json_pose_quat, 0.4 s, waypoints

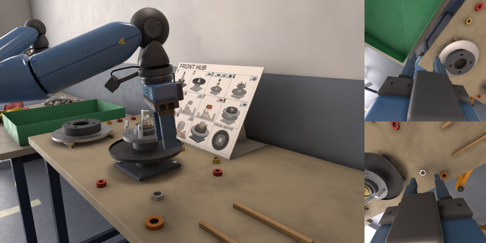R 461 -387 148, 11 -3 -99, -36 -93 -1, 47. L 460 396 186, 14 7 -99, 42 -91 0, 46. Base. Camera 118 -850 341, 62 74 -26, 76 -65 -2
{"right": {"position": [0.461, -0.387, 0.148], "rotation": [0.006, 0.982, -0.181, 0.056], "gripper": 0.047}, "left": {"position": [0.460, 0.396, 0.186], "rotation": [0.017, -0.973, -0.217, -0.074], "gripper": 0.046}, "base": [0.000, 0.000, 0.000]}

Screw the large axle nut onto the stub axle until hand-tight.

{"right": {"position": [0.448, -0.362, 0.013], "rotation": [-0.001, 0.995, -0.102, 0.000]}, "left": {"position": [0.461, 0.395, 0.186]}}
